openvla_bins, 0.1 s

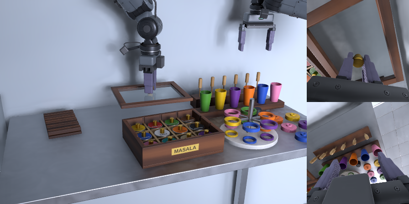R 375 -203 1210, 0 93 37, 100 -3 8, 94. L -11 -48 1127, 0 93 38, 28 -36 89, 25. Base. Camera 479, 0 -93 -37

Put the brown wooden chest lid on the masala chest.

128 128 128 128 128 128 255 133 129 112 128 127 128 1 128 128 128
